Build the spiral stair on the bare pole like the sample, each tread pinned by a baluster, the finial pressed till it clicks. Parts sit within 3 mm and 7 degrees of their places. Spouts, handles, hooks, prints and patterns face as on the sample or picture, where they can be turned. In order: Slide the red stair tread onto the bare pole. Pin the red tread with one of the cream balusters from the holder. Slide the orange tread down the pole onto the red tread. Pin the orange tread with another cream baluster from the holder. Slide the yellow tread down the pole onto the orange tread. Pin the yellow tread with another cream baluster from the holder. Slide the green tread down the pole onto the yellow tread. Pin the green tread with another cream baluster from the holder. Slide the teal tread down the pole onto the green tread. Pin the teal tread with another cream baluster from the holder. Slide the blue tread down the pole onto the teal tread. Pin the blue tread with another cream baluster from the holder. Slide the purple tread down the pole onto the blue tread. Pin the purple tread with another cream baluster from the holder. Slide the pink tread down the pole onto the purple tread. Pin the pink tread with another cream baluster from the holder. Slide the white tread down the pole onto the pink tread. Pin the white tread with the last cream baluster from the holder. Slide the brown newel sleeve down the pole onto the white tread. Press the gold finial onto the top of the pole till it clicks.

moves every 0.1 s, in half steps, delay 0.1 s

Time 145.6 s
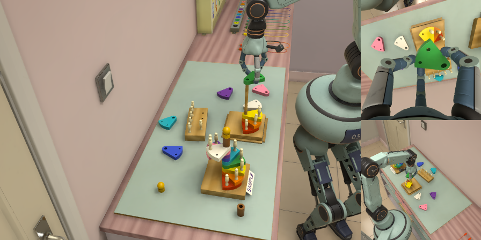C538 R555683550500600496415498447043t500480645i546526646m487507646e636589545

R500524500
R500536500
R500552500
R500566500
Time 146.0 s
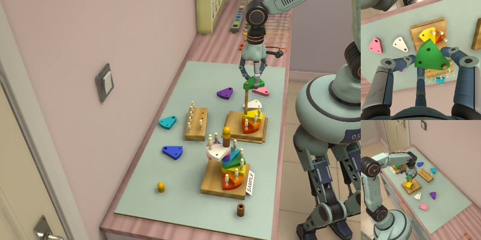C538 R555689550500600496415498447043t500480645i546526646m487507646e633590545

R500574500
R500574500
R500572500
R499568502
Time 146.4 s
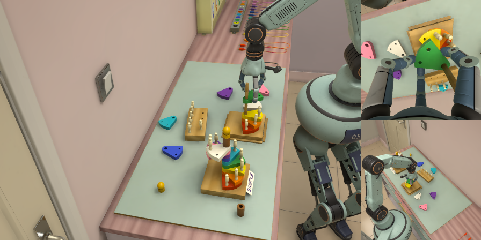C538 R555705551501600496415498447043t500480645i546526646m487507646e626592544

R499556502499498502500m528487481
R497542500500496503500
R499528502502496501500
R500518500500498500500
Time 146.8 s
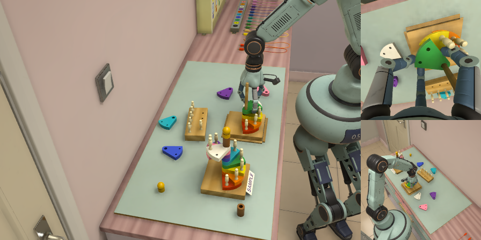C538 R555717551500600496416498445043t500480645i546526646m487508646e619595544

hold
hold
hold
Rt500504497i488493499m511495493
Rt500488499i510506500m494504499
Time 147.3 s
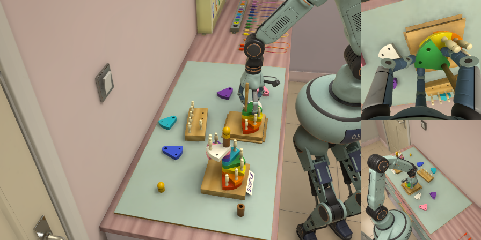C538 R555718551500600496417498445043t500480645i546526646m487508646e617596544

Rt500490498i512507499
Rt500489498i513508498m494505498
Rt500497501i504503499m494504501
Rt500501503i497498501m497501502
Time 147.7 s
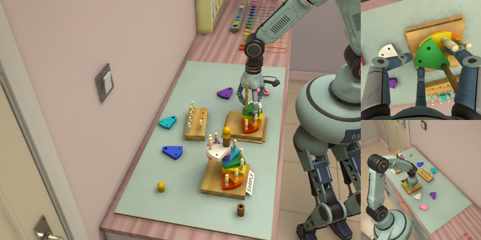C538 R555718551500600496417498445059t500471644i555531646m483510644e617596544

Rt500503503i494497502m499500503
Rt500503501i495497501
hold
Rt500501500i498499500m501499500
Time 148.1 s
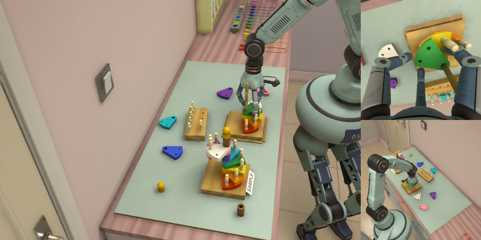C538 R555718551500600496417498445061t500471646i554531647m479512647e617596544

hold
hold
R500480500
R500458500
R500442500
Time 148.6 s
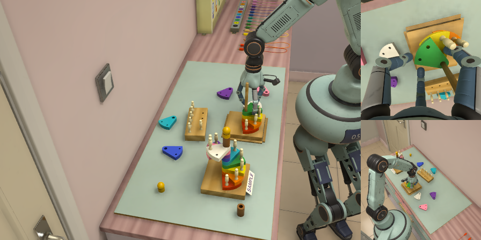C538 R555715551500600496417498445058t500472646i552530647m480511647e618595544

R500438500
R500460500
hold
R500500500
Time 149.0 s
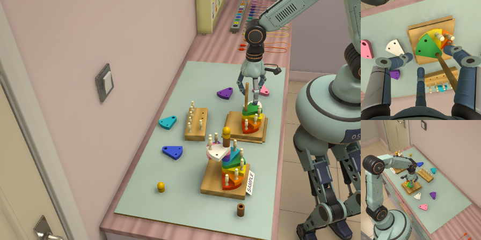C538 R555705551500600496417498445058t500472646i552530647m480511647e625592544

hold
R502500501t500504500i495497500
R508494512i490494500
R514488524t500504500i490494500
R512482542i490494500
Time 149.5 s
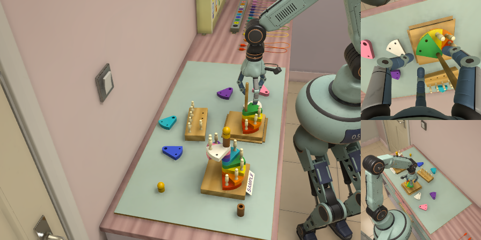C538 R555705551500600496417498445055t500474646i549528647m480511647e626592545

R501478555i490494500
R475482558t500501500i489494500
R450490550i489494500
R428498526500506500500i489494500
